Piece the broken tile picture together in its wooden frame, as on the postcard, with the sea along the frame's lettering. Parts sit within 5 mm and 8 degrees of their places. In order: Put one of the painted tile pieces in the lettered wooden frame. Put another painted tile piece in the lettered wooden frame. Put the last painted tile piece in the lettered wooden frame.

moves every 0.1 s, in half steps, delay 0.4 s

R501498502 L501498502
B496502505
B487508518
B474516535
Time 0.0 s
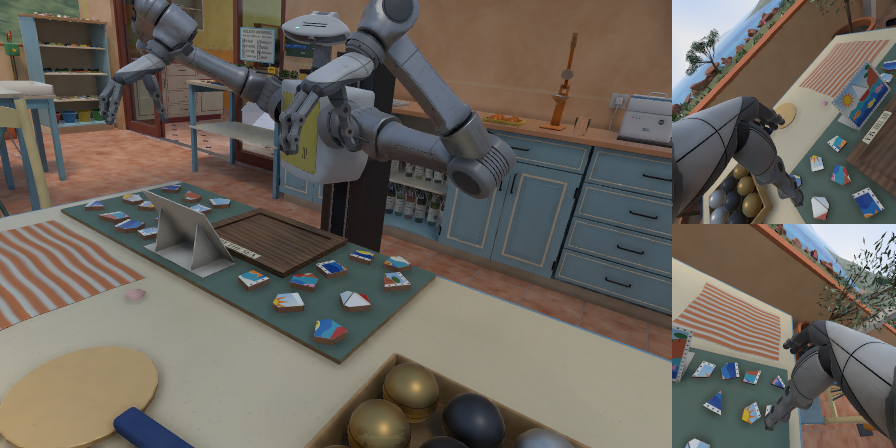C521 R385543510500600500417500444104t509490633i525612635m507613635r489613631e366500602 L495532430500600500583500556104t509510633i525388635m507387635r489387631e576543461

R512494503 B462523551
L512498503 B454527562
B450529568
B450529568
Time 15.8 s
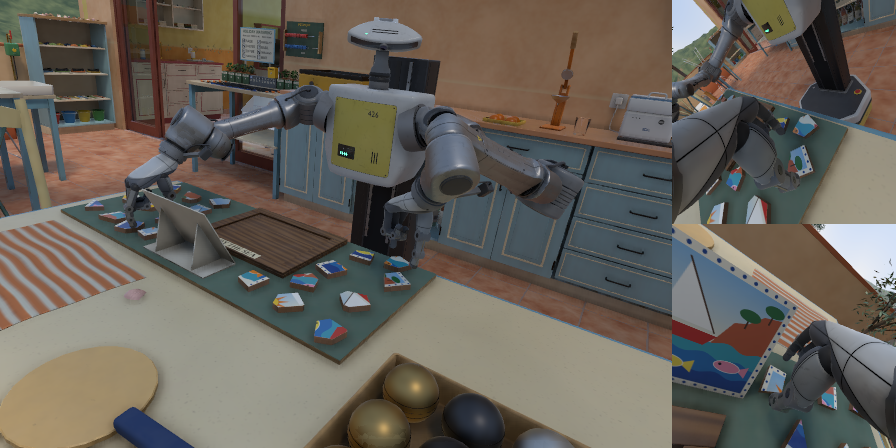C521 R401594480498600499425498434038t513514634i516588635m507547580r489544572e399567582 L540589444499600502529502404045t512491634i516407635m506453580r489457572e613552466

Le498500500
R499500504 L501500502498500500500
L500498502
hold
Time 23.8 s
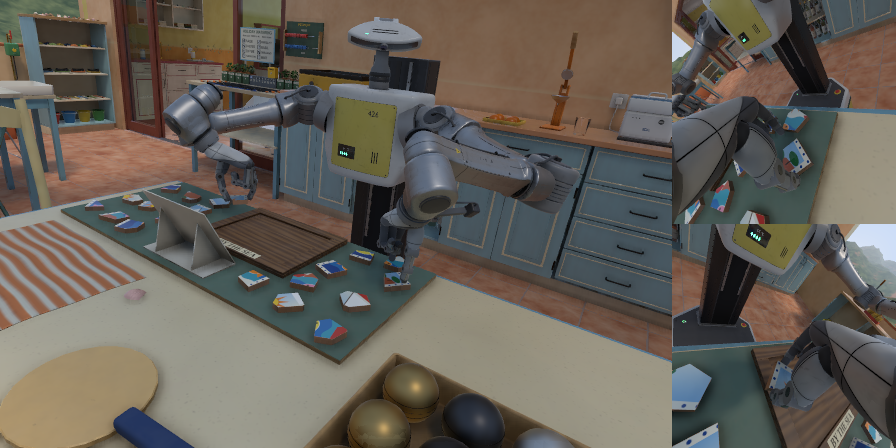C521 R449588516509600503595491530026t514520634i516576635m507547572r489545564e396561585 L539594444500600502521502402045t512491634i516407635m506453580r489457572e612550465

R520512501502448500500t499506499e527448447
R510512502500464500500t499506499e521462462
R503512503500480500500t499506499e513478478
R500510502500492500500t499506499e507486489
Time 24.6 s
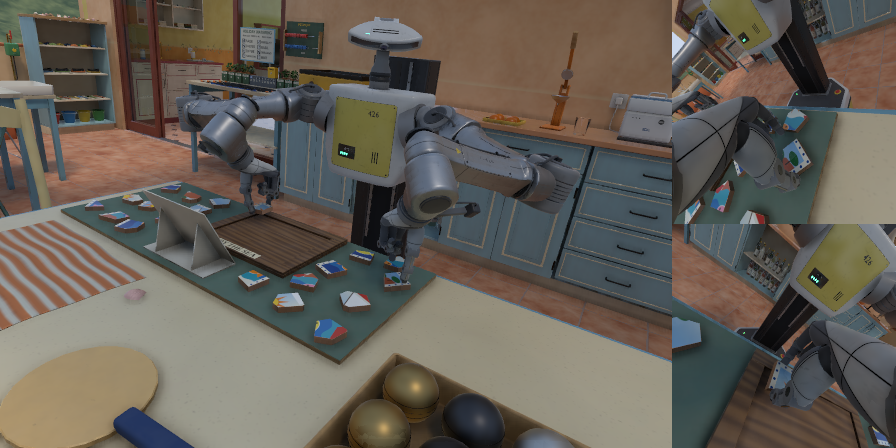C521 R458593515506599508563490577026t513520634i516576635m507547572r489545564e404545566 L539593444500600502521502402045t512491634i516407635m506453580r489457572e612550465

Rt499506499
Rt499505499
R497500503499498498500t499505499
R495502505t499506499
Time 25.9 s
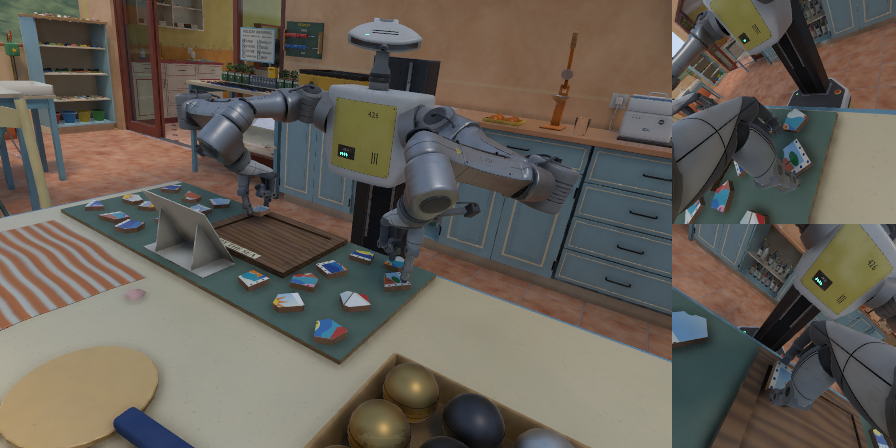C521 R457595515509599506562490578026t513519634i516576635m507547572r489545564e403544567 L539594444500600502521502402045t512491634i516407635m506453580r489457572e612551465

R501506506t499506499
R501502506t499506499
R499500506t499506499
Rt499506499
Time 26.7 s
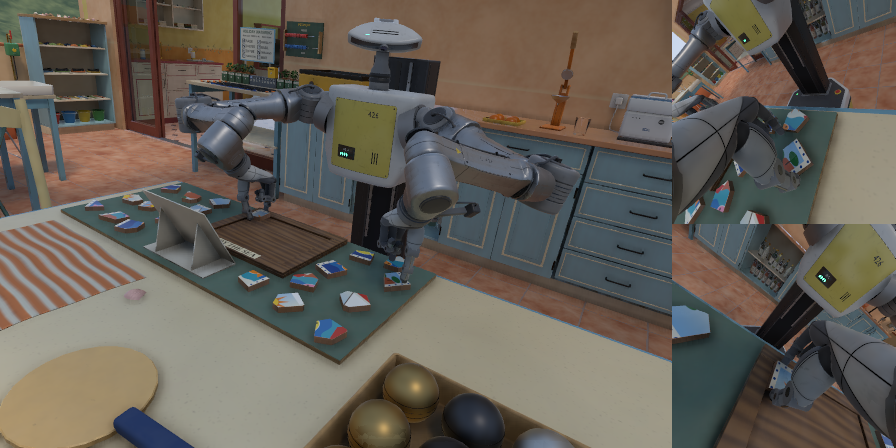C521 R456598516509599506562490578026t514519634i516576635m507547572r489545564e403546568 L539594444500600502521502402045t512491634i516407635m506453580r489457572e612551465

Rt499506500 L500502502
Rt499506499 L500506502
Rt499506499 L498510501
Rt499506499 L498510501
Rt499506499 L497510503
Rt499506499 L497508503
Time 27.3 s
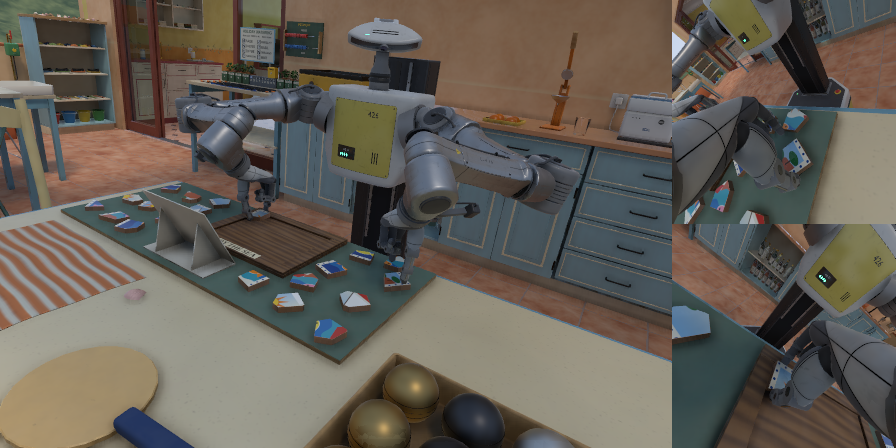C521 R456598516509599506562490578026t513519634i516576635m507547572r489545564e403546568 L539595444500600502521502402045t512491634i516407635m506453580r489457572e612551465

Rt499506499 L498508501
Rt499506499 L500510502
Rt499506499 L500508502
Rt499506499 L500506502
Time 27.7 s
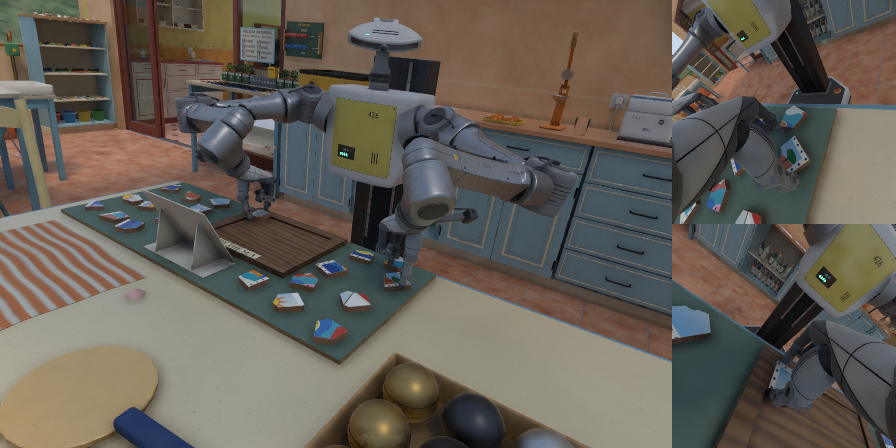C521 R456598516509599506562490578026t514519634i516576635m507547572r489545564e403546568 L539597444500600502520502402045t512491634i516407635m506453580r489457572e612552465

Rt499506499 L500504502
Rt499506499 L500506502
Rt499506499 L500504502
Rt499505499 L500504502
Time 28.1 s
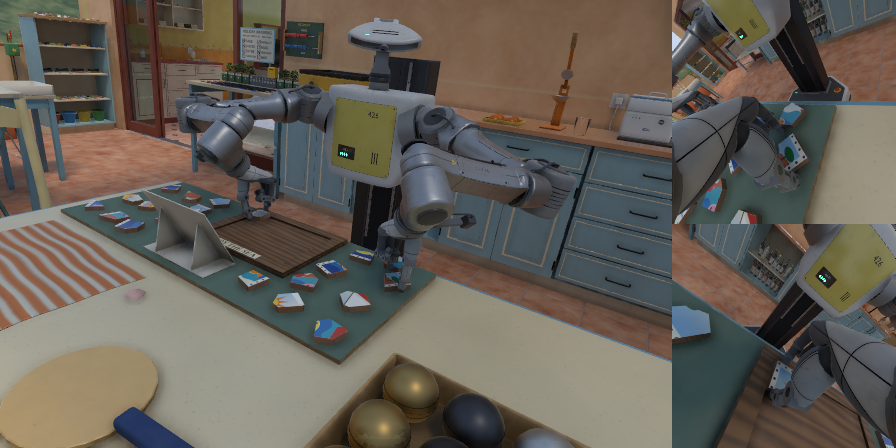C521 R456598516509599506562490578026t514520634i516576635m507547572r489545564e403546568 L539599444500600502521502402045t512491634i516407635m506453580r489457572e612553465

Rt499505500 L500504502
Rt499506500 L499506504
Rt499506499 L500498502
Rt499506499
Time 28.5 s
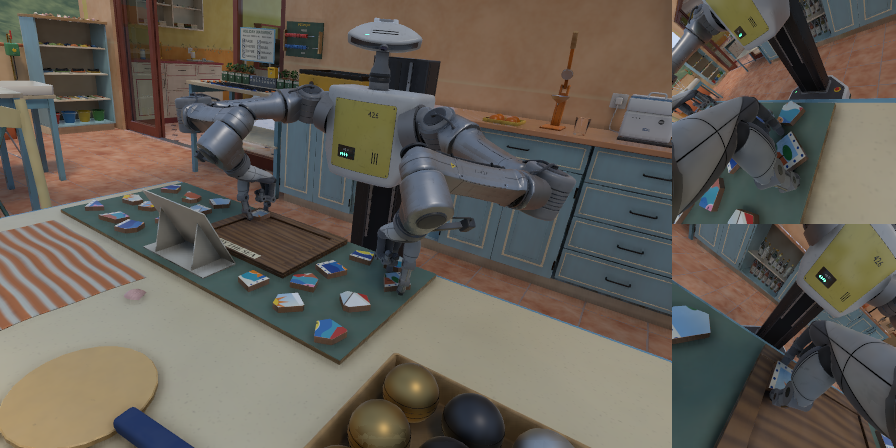C521 R456598516509599506562490578026t513519634i516576635m507547572r489545564e403546568 L539601444500600502521502402045t512491634i516407635m506453580r489457572e612554465

Rt499506499 L500498502
Rt499506499
Rt498506499
Rt498506499 Lt500499500
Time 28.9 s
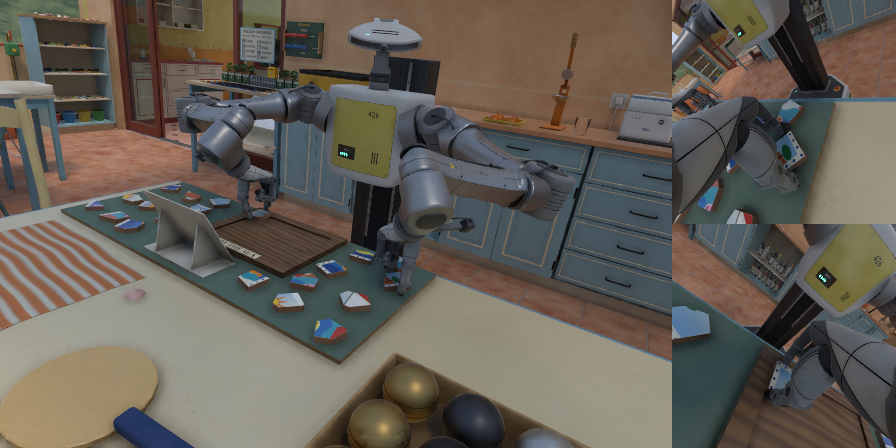C521 R456598516509599506562490578026t513519634i517576635m507547572r489545564e403546568 L539601444500600502521502402045t512492634i516407635m506453580r489457572e611554465

Rt499505499i501495499 Lt500501500i500501500
Rt499502500i500498500 Lt501497500i500505500
Rt500499500i500501500
Li500505500
Ri500501500 Lt501497500i500505500
Rt500499500i500501500 Li500505500
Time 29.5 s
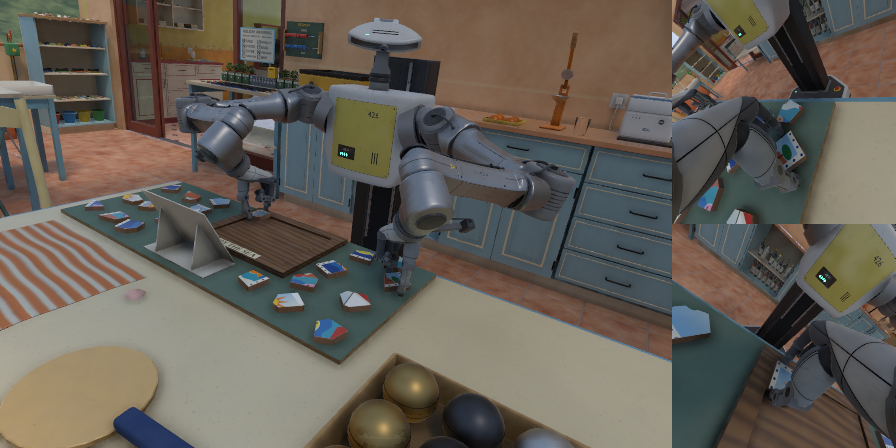C521 R456598516509599506562490578027t513519634i517576635m507547572r489545564e403546568 L539601444500600502521502402044t512492634i516409635m506453580r489457572e612554465

Rt500498500i500502500 Lt501497500i500505500
Rt499497500i500503500 Li500505500
Rt500498500i500505500m500500503r500499503 Lt501497500i500505500
Rt500501500m500500505r500499505 Lt501496500i500505500
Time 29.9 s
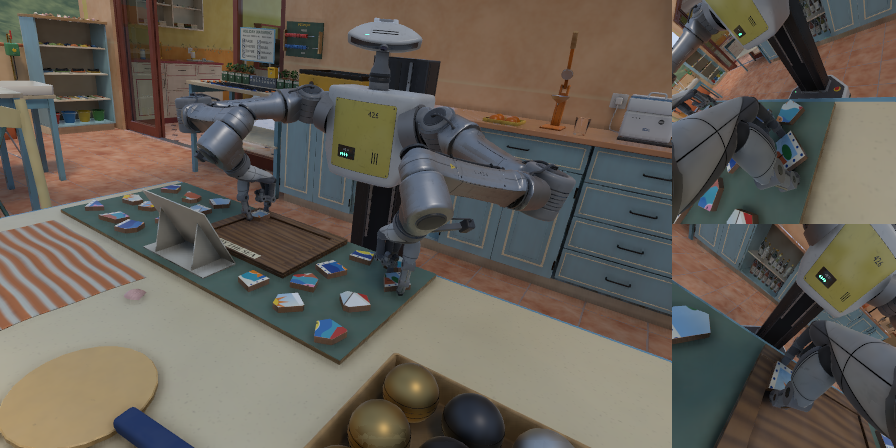C521 R456598516509599506562490578029t513518634i517578635m507547572r489545564e403546568 L539601444500600502521502402038t512489634i516416635m506453580r489457572e611554465

Ri500503500m500500506r500499505 Li500502500
Rm500500504r500500504 Lt500499500i500503499
Rm500500503 Lt500494500i500508499m500500498r500500498
Lt500489499i501512498m500500496r500500497
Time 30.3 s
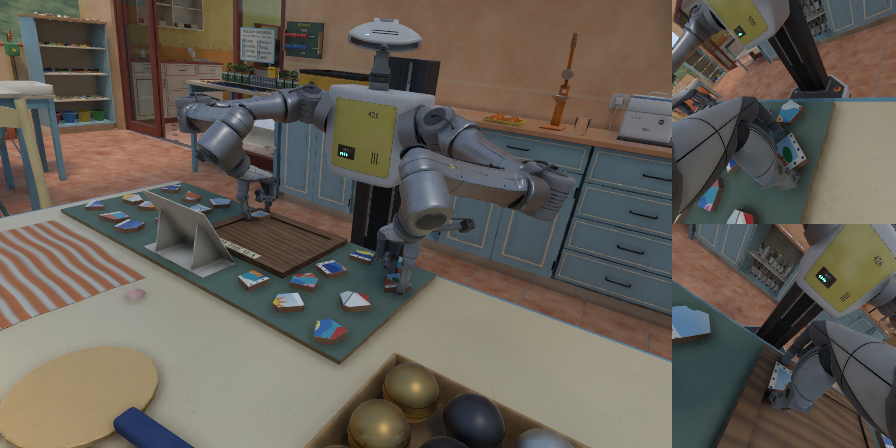C521 R456598516509599506562490578033t513516634i516583635m507547575r489544567e403546568 L539601444500600502521502402034t512487634i516420636m506453580r489457572e611554465

Lt500488499i501512498r500500497
R500492502 L501488502t501486499i502513498m500500497r500500497
R499484504 L501476504t501486499m500500497r500500497
R495478505 L499466504t501486499m500500497r500500497e495476495
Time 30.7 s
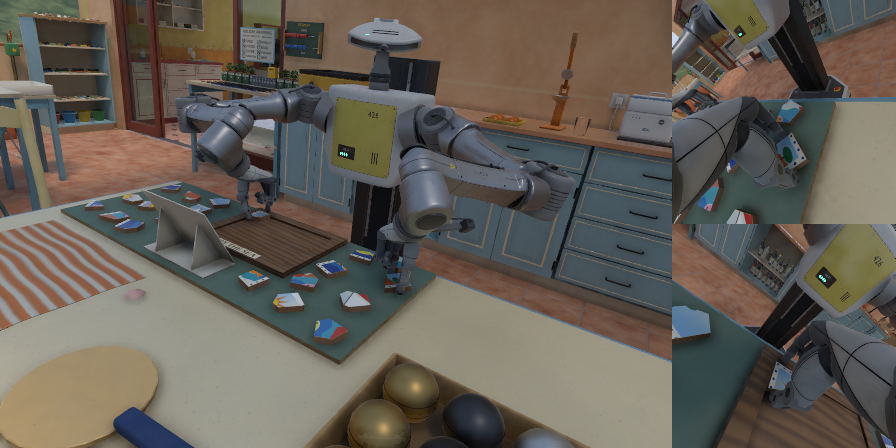C521 R456598516509599506562490578032t513517634i516584635m507547580r489544571e403546568 L539601444500600502521502402033t512487634i516422635m507453578r489457570e612554465

R490476510t500499500i500502500 L497462503500498500500t501486498i501512497m500500497r500500497e499462496
R471476520500498502500t499496500i500505500 L489462512500492500500t501486498m500500497r500499497
R447478533497496503500e475470537 L478464524498486500500t501486498m500500497r500499497
R421482548497496503500e467454554 L461470544498480500500t501487499m500500497r500499497
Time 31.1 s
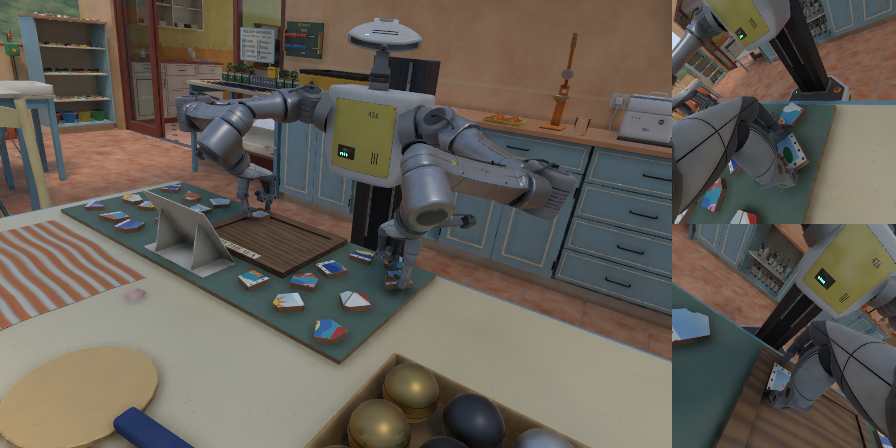C521 R456595516509599506562490578032t513517634i516584635m507547580r489544571e402545568 L539597444500600502520502402032t513486634i517423636m507453574r489457566e612552465

R400486559497496503500e462460567 L442474563498474500500t501487499m500499497r500499498
R391492565499496504500e466458578 L429484576498472500500t501487499
R386496568499496504500e470462575 L420490582498474500500t501486499m500499499r500498499
R388500567499496504500e477458573 L419498586498474501500t501486499
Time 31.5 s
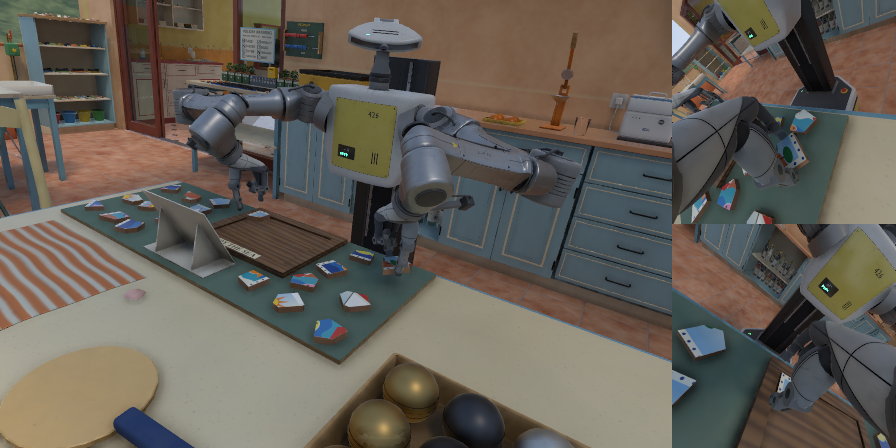C521 R446591522507600505561492579038t513514634i516589635m507547580r489544571e397539576 L534590448500600501529501404032t513486634i517422635m507453570r489455562e613546465

R391502565499496504500e483460566 L416496587498474501500t501486499
R403506558499496504500e489464555 L418500588498474501500t501486499
R417510549499496504500e493482541 L419502584498474500500t501486499
R440514536499496506500e495494532 L429506576498472500500t501486499
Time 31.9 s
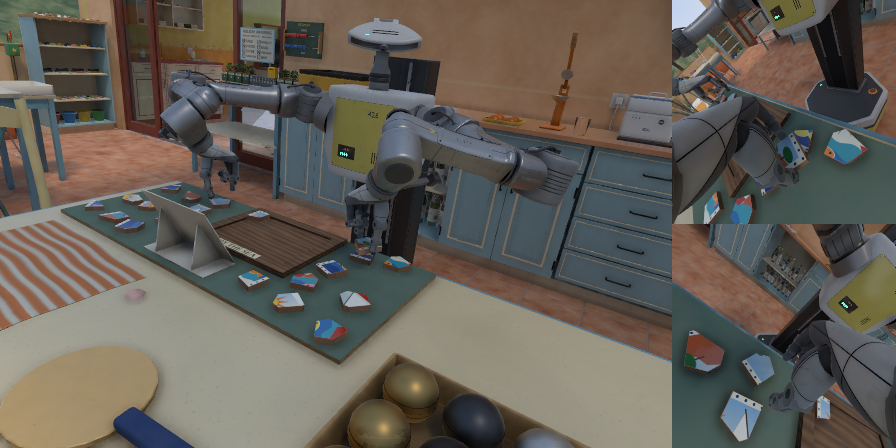C521 R423591535505600503559494581038t512513634i516589635m507547580r489544571e390530593 L518588464501600499547498412033t513486634i517422635m507452568r489453560e609547463

R462514524 L440510564498472501500t501487499
R483514512499498504500 L458512548498474501500t501486499
R495512505 L472512531498478501500t501486499
R502510500 L486514515500484502500t501486499
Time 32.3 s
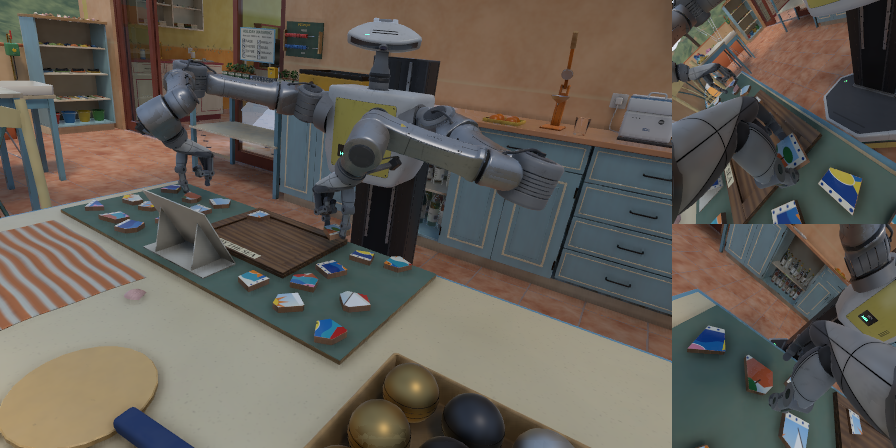C521 R404593545503600502556497582038t512513634i516589635m507547580r489544571e388525604 L501589482504600497565495424033t513486634i517422635m507452568r489453560e600549461

R502506500 L494514507500492502500t501486498
L501510502t501486498
L501506502t501487498
L502502500
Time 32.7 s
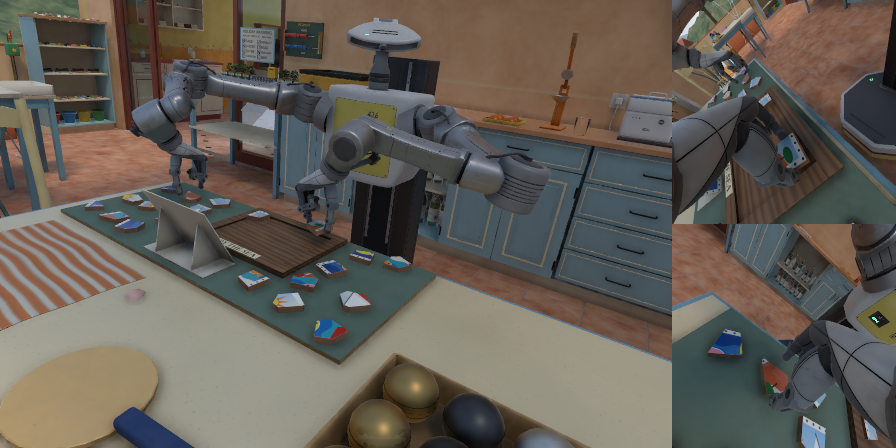C521 R403596546502600502556497583038t512513634i516589635m507547580r489544571e388526605 L495592488504600496574494433033t513486634i517422635m507452568r489453560e596551460

hold
hold
hold
hold
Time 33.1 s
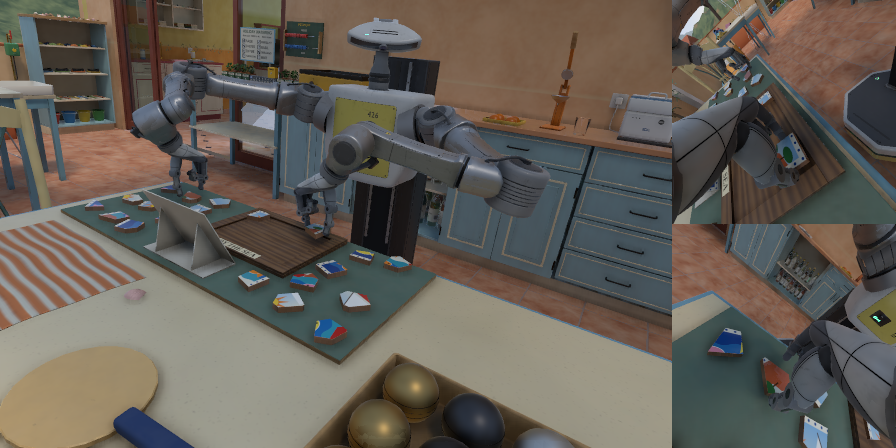C521 R403596546502600502556498583038t512513634i516589635m507547580r489544571e388527605 L495594488504600496575495434033t513486634i517422635m507452568r489453560e596552460

hold
L502500500
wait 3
R502504500 L500500500500494500500
R502508499 L500502500500490500500
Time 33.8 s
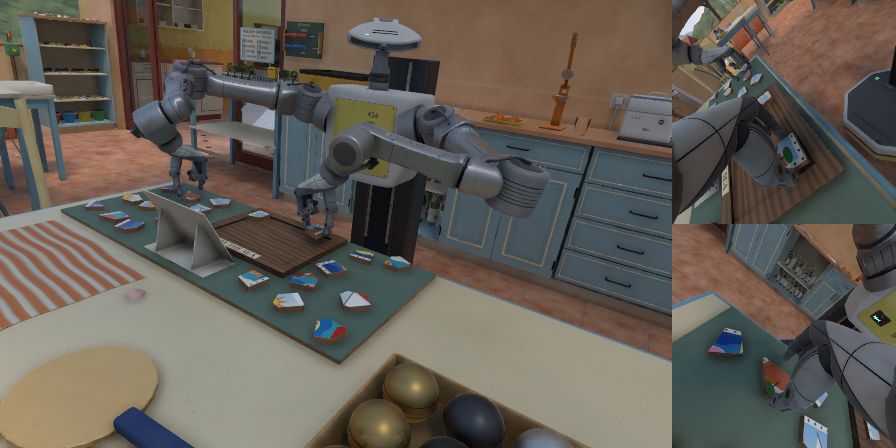C521 R403596546502600502556498583038t512513634i516589635m507547580r489544571e388527605 L495594487504600496575495434033t513486634i517422635m507452568r489453560e596552460

R502512499 L502508500
R502512500498498501500 L501510502
R502514500 L501512502
R501512502 L500510502
R502508500 L502508500
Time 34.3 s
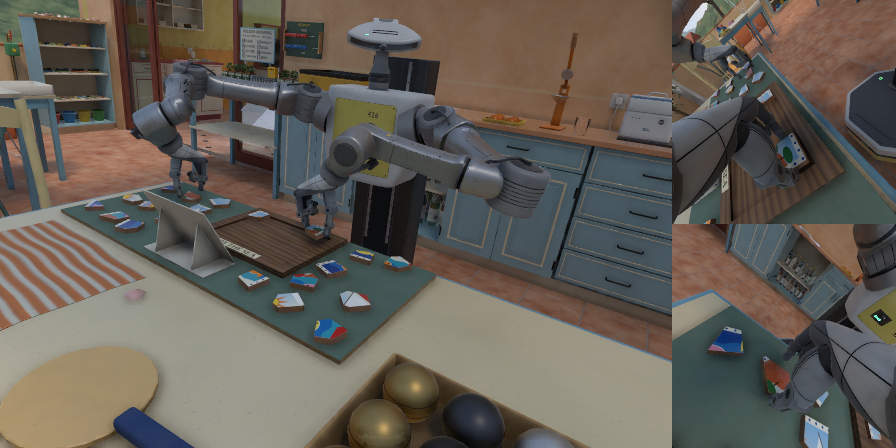C521 R403597546502600502556498583038t512513634i516589635m507547580r489544571e388528605 L495595487504600497578495437033t513486634i517422635m507452568r489453560e597553461

R502504500 L503506503
R502502500 L505502503
L505500503
hold
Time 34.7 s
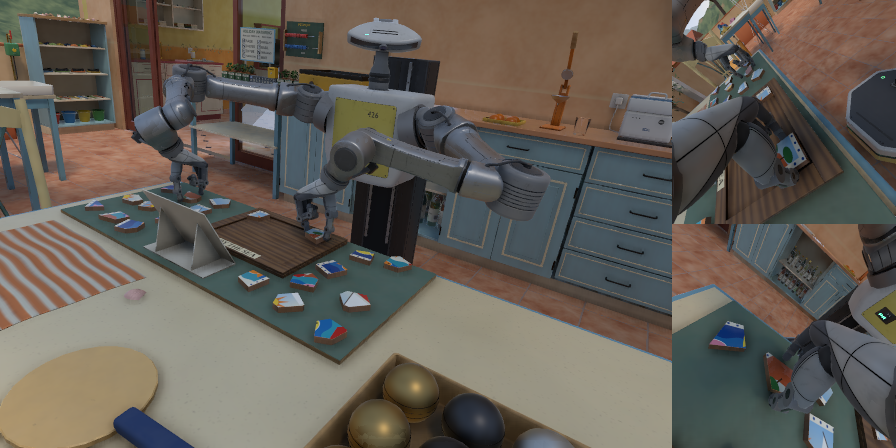C521 R403600546501600501555499583038t512513634i516589635m507547580r489544571e388529605 L495597487504600497578495437033t513486634i517422635m507452568r489453560e597554461

hold
hold
Rt501504500i500497500 Lt501493500i500506499
Rt501505500i500495500 Lt500499500i500501500
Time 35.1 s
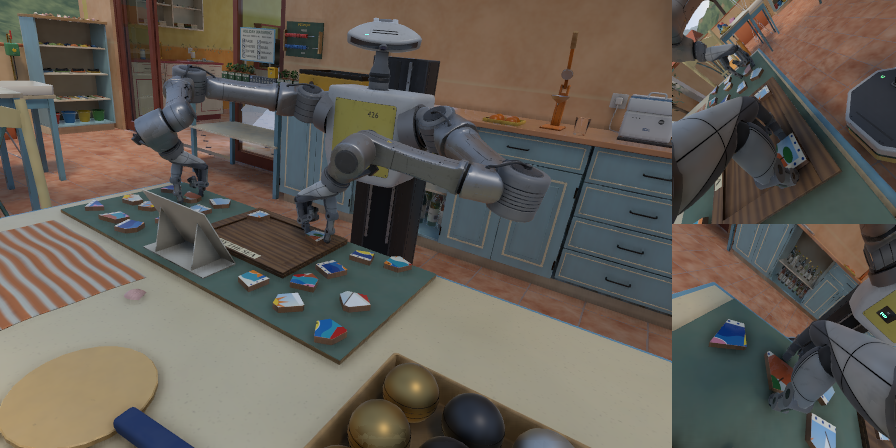C521 R403601546501600501555499583038t512513634i516589635m507547580r489544571e388529605 L496598488504600496578495437033t513486634i517422635m507452568r489453560e598555461

Ri500495500 Lt500501500i500499500
Ri500495500
Ri500495500 Lt500501500i500499500
Rt500502500i500495500 Lt500501500
Rt501503500i500495500 Lt499505500i500495500m500500501
Rt500499500i500499500 Lt499506500i500492500m500501506r500502505
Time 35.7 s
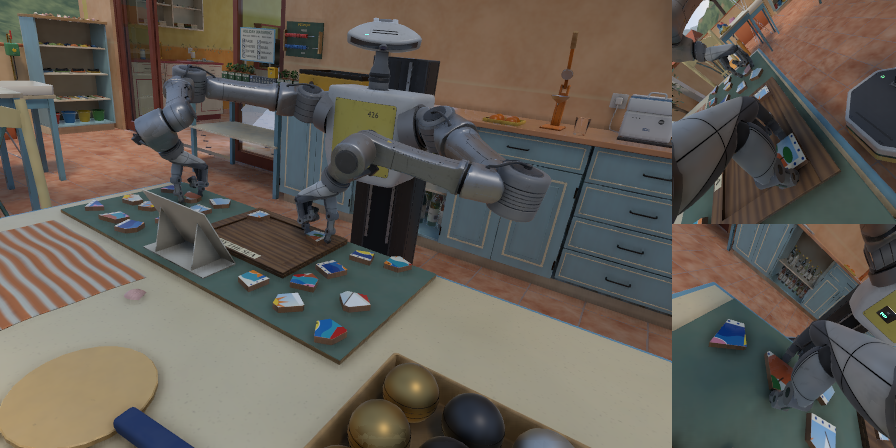C521 R403601546501600501555499583032t513517634i516584635m507547580r489544571e388529605 L496598488504600496578495437035t512487634i517420636m507452568r489453560e598555461

Rt500504500i500495499m500500499 Lt500503500i500493500r500503507
Rt501509499i501491498m500500497r500500497 Lt500499500m500500507r500503507
Rt501513499i501488498m500500496 Lt501497500m500500506r500501506
Rt501513498r500500497 Lt501496500m500500505
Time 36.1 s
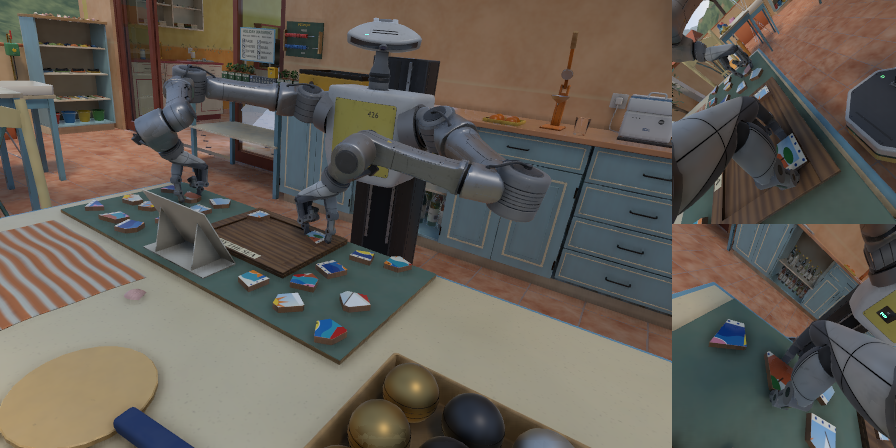C521 R403601546501600501555499583029t513518634i516580636m507547580r489544571e388529605 L496598488504600497578495437041t512491634i517415636m507452570r489454562e598555461

R501492502t501514498i501488498m500500497r500500497 L502494500
R501480502t501513498m500500497r500500497 L502488500m500500502r500500501
R501468502500502500500t500513498m500500497r500500497 L502482500500498500500
R502462500t500513498m500500497r500501497 L502480500500496500500t500499500
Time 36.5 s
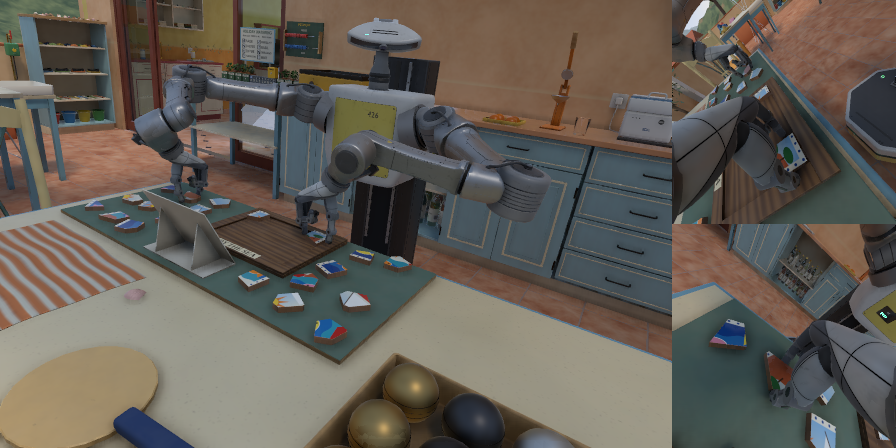C521 R403601546501600501555499583028t513519634i516578635m507547577r489544568e388529605 L496598488504600497578495437042t512490634i517412636m507453578r489457570e598555461

R507462497502512500500t500513498m500500497r500501497 L501480496500492500500i500499500
R517464490502526500500t500513498m500500497r500501497 L502480490500486500500
R530468476500542500500t500513498m500500497e504480491 L506484485502480500500
R547472466500552500500t500513498m500501498r500501499 L508488481501478502500
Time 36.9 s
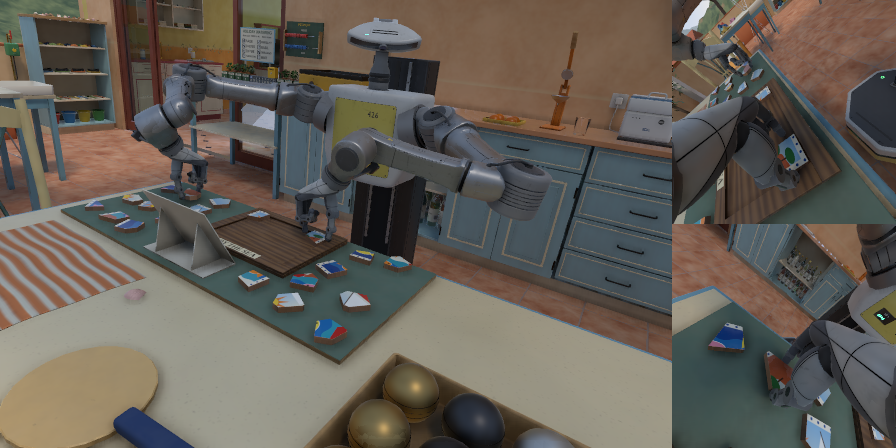C521 R403597546501600501556499583027t513519634i516578635m507547573r489544564e388527605 L496596487504600497578495438039t512488634i517412636m507453580r489457571e598553461

R560478454500556500500t500513498m500501498r499502499 L509492478500478502500
R572486447499558498500t500513498m500501499 L507496477500480502500
R577492442499560498500t500513498e504496481 L508498475500480502500
R579496440499562498500t500513498e506490485 L507498477500480502500
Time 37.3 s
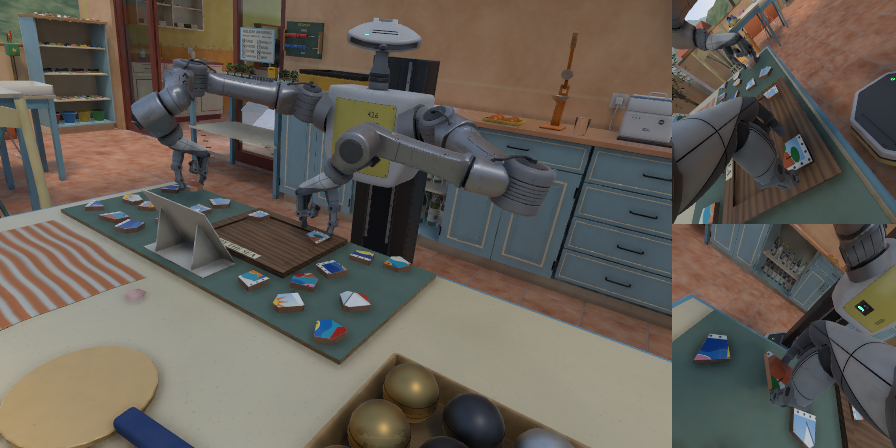C521 R407590542501600501572499569027t513519634i516578635m507547569r489545561e389523605 L497592485504600498585495447039t512487634i517411636m507453580r489457571e601551461

R579496440498560500500t500513498e506490485 L507498477500480500500
R579498440498560500500t500513498e505490487 L507498477500478500500
R578498440497560497500t500513498e506490483 L507498477500478502500
R577498442497558497500t500513498 L507498477500480502500
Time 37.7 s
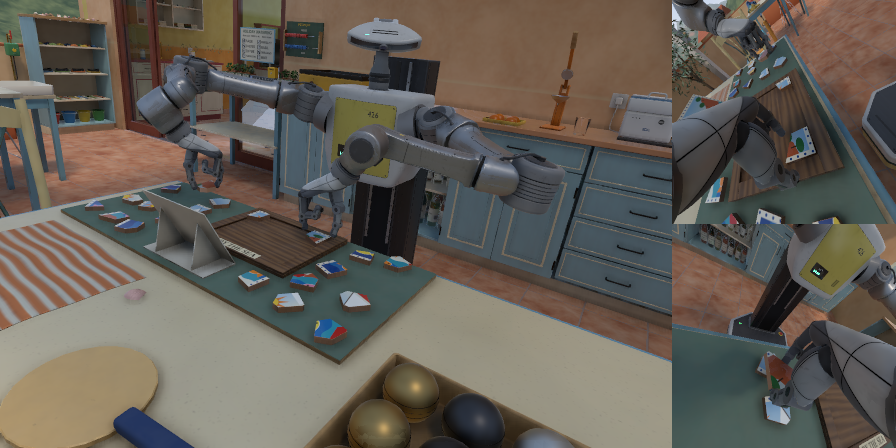C521 R424587529501600502596498528028t513519634i516578635m507548568r488547560e390521602 L498592479503600499592496462039t512487634i517411636m507453580r489457571e606550462

R574498445496556499500t500513498 L508498475500480502500
R571498449496552499500t500513498 L507500477500480502500
R567498452496550499500t500513498e517466471 L509500478500480502500
R562498455496546499500t500513498e522456466 L509498478500480502500
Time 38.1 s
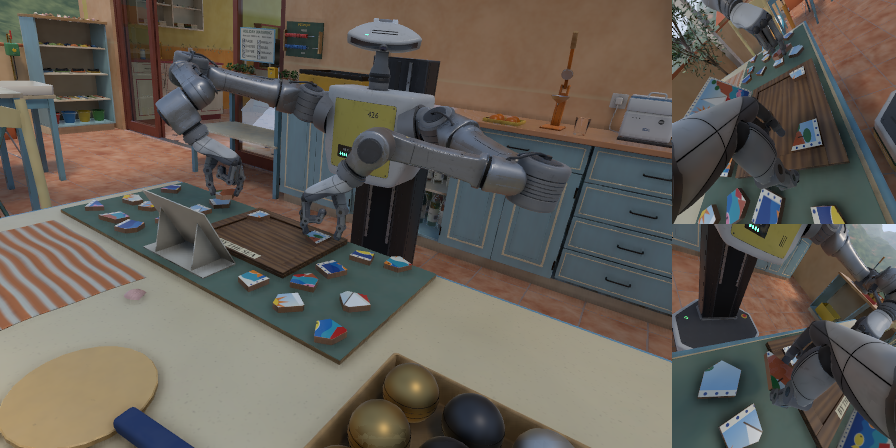C521 R438587518502600501600499491028t513519634i516578635m507548568r488547560e391518598 L499592475503600500597497475039t512487634i517411636m507453580r489457571e609550464

R557498460496542499500t500513498e527452463 L507498477500478502500
R552498463496538499500t500513498 L507500477500478502500
R546498468498536500500t500513498 L507500477500480502500
R542498471498532500500t500513498 L507498477498480501500
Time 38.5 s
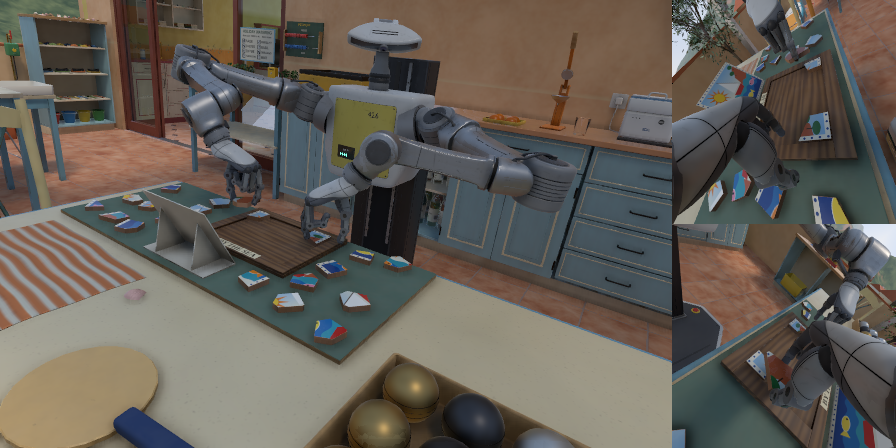C521 R452587507502600501590499456028t513519634i516578635m507548568r488547560e395511592 L501592469502600500599498489039t512487634i517411636m507453580r489457571e613549465

R539498474496528501500t500513498 L507496479498478501500
R534498479496524501500t500513498 L505498479500478502500
R531498481498522500500t500513498e516496473 L505498479500480502500
R531502482498522500500t500513498e506518475 L505498477498480500500
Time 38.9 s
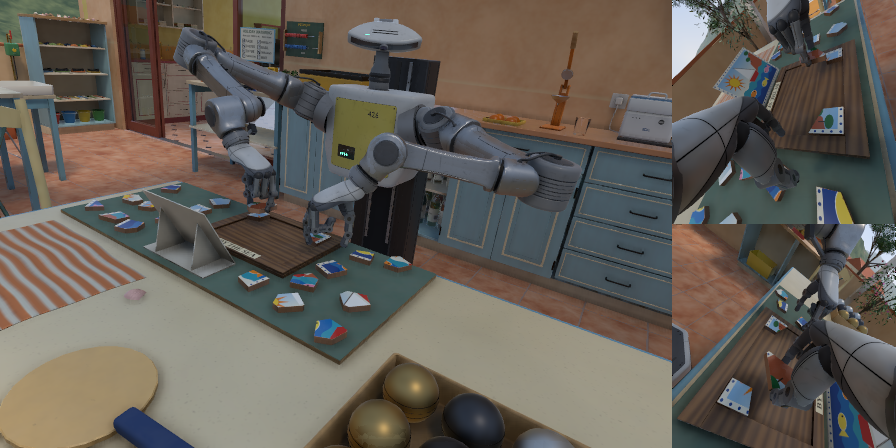C521 R463587499502600500573499431028t513519634i516578635m507548568r488547560e402500584 L503592463500600501600500506039t512487634i517411636m507453580r489457571e615550466

R534502477498526500500t500513498e499538471 L507498477498480500500
R541502473498530500500t499513498 L507500479500480502500
R545502467498536500500t499513498 L506504481500478502500
R547504464498542500500t499513498 L506508483498478501500
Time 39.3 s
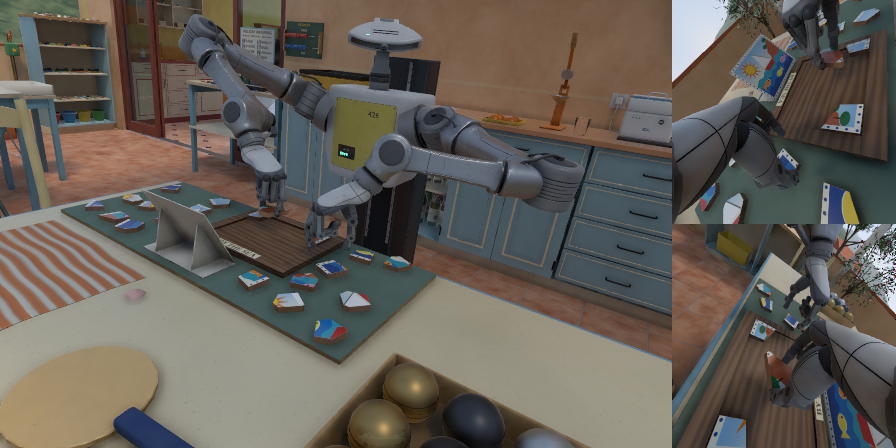C521 R470587494501600499560499420028t513519634i516578635m507548568r488547560e406498578 L504592458500600500598500521039t512487634i517411636m507453580r489457571e617550467

R547508466498546500500t499513498 L503508488498480501500
R544510469498548500500t499513498 L501508494498482501500
R536514476498548500500t499513498 L500510498500486500500
R527516482498546500500t499513498e536526449 L500510502500492500500
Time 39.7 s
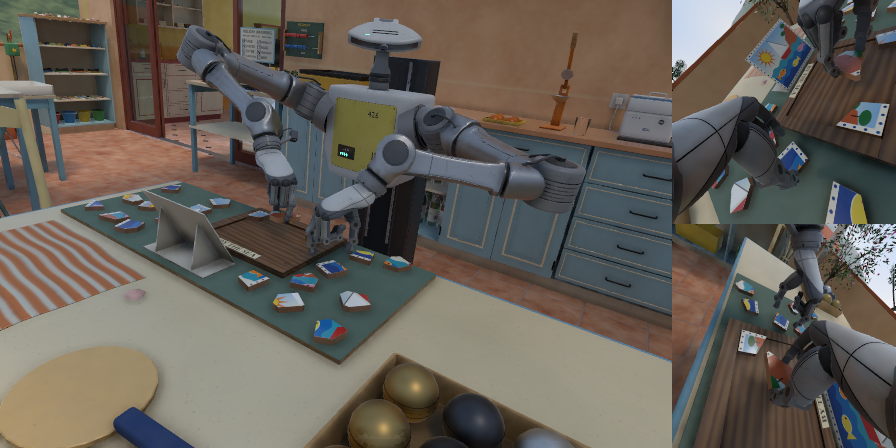C521 R478588487501600499538499408028t513519634i516578635m507548568r488547560e408508569 L505593454499600500593501536039t512487634i517411636m507453580r489457571e618552467

R516516491500538502500t499513498 L500508502
R506514499500524502500t499513498
R501512502t499513498 L500502502
R499510504500504500500t499513498
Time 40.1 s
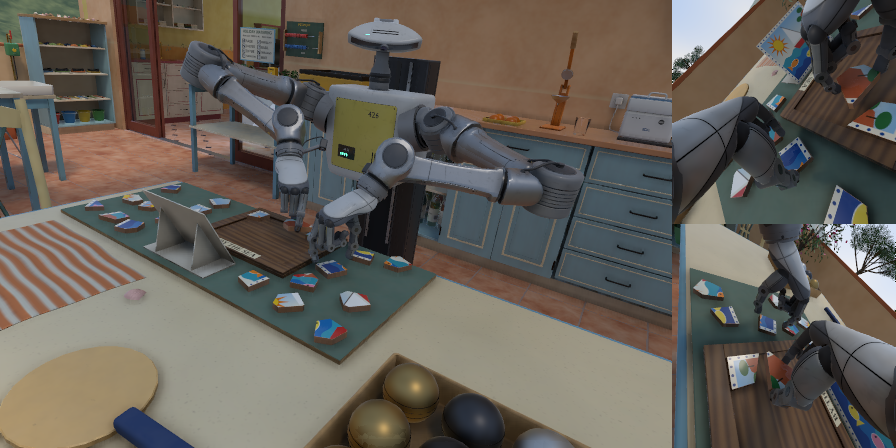C521 R486590481501600498509498400028t513519634i516578635m507548568r488547560e414515558 L505595452498600500589502545039t512487634i517411636m507453580r489457571e618554468

Rt499513498
R500500502t499513498
Rt499513498
Rt499513498
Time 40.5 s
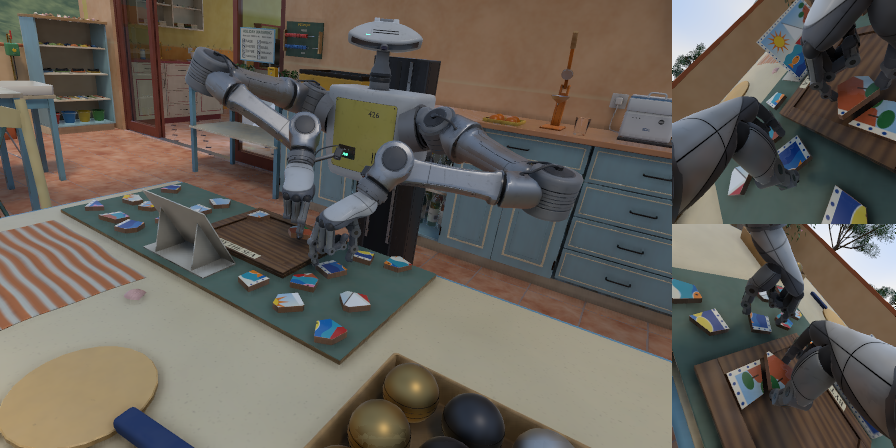C521 R487594480500600498494498400028t513519634i516578635m507548568r488547560e417517554 L505596452498600500589502545039t512487634i517411636m507453580r489457571e618555468

Rt499513498
Rt499513498
Rt499513498
Rt498513498 L499496504
Rt498513498
R497498503t498513498
Rt498513498
R500498502t498513498
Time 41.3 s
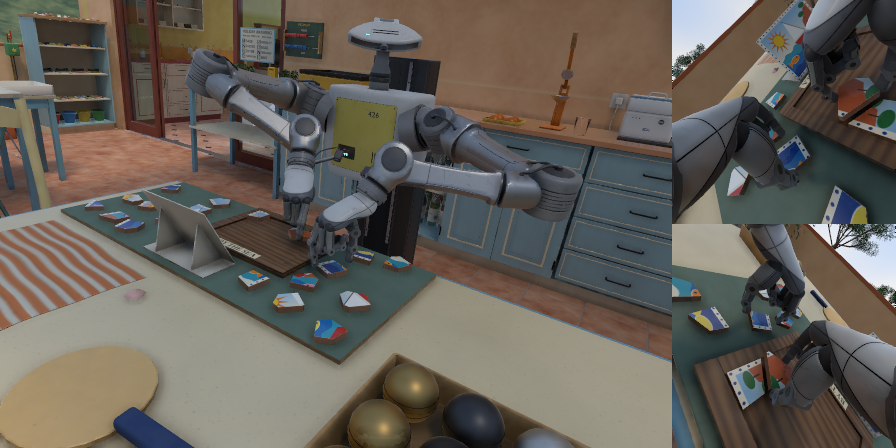C521 R487594480500600498494498400028t513519634i516578635m507548568r488547560e417517554 L505596453498600500589502545039t512487634i517411636m507453580r489457571e618555468

Rt498513498
R499500504498500501500t498513498 L499502504
R497502505t498513498 L499508504
R497502505t498513498 L497512503498498500500
R499502506500498500500t498513498 L499512504
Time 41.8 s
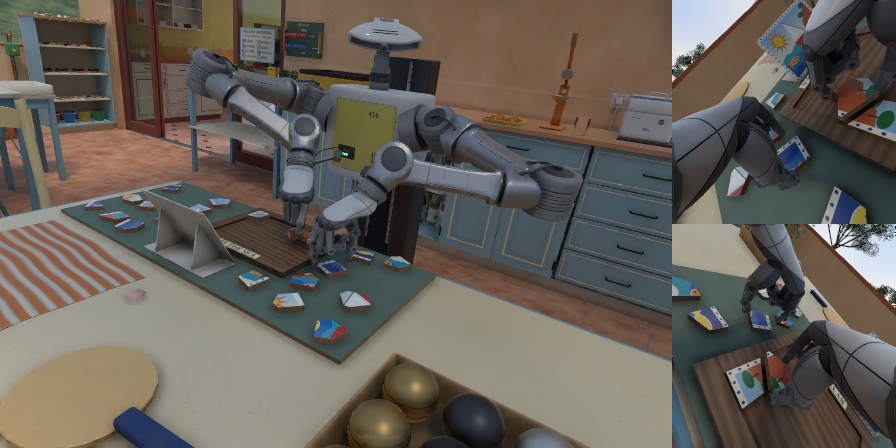C521 R487594480500600498494498400028t513519634i516578635m507548568r488547560e417517554 L505596453498600500589502545039t512487634i517411636m507453580r489457571e618555468

R499504504t498513498 L499512504
R499508504t498513498 L500510502
R500512502t498513498 L500508502
R500514502t498513498 L500504502
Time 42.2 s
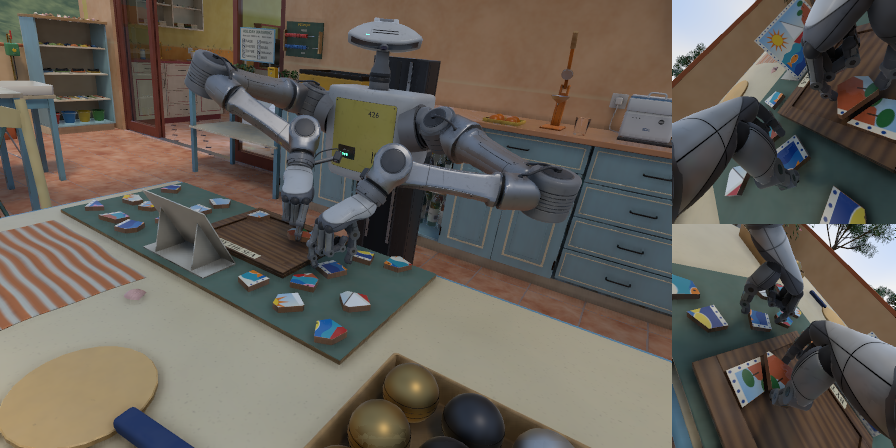C521 R486595481499600497494497400028t513519634i516578635m507548568r488547560e416518555 L505598453498600499589502546039t512487634i517411636m507453580r489457571e617557468

R501510502t498513498 L500502502
R503504503t498513498
Rt498513498
R502500500t498513498 Lt500501500
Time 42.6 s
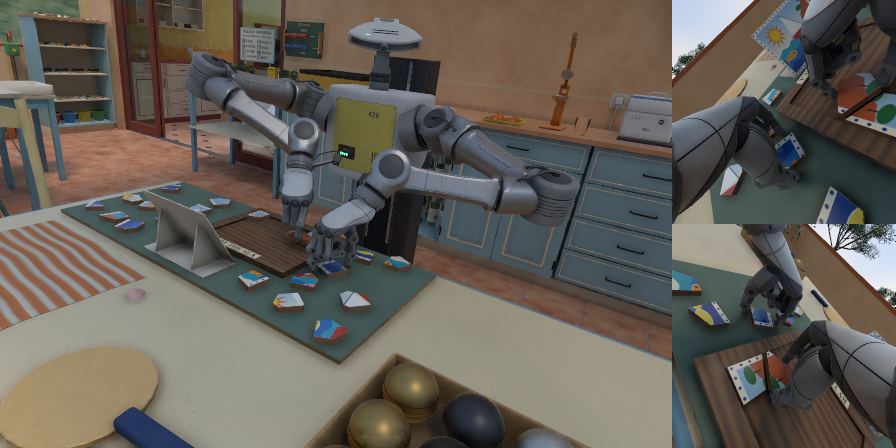C521 R486598481499600498494498400028t513519634i516578635m507548568r488547560e416520554 L505601453498600499589502546039t512487634i517411636m507453580r489457571e617558468

Rt497513498i502487498
R501498502t497513498
Rt498513498
Rt497513498
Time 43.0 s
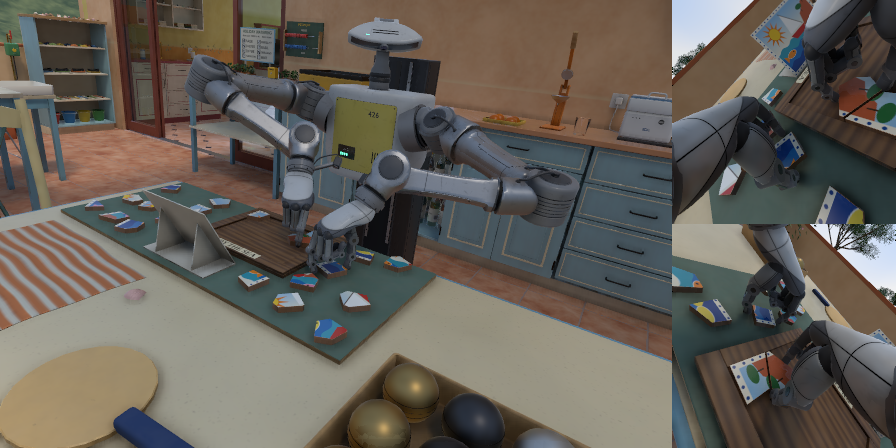C521 R487598481499600497494497400028t513519634i516578635m507548568r488547560e416521554 L505601453498600499589502546039t512487634i517411636m507453580r489457571e617558468

Rt497512498i501488498
R501498502500498502500t497512498i501489498
R501498502499498504500t497511498
R501498502t497511498
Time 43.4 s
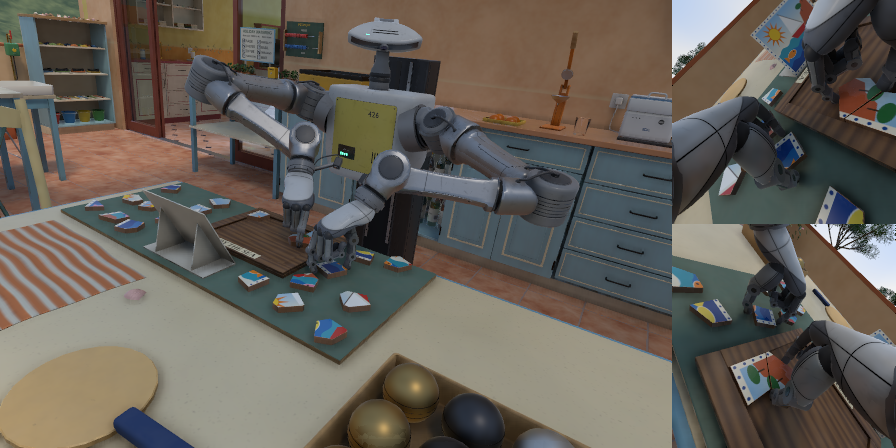C521 R487598481499600497494497400028t513519634i517578636m507548568r488547560e416521554 L505601453498600499589502546039t512487634i517411636m507453580r489457571e617558468

Rt498508499i501492499 Li500502500
Rt499503500i500497500 Lt501497500i500505500
Rt500499500i500501500
Li500505500
Ri500501500 Li499505500
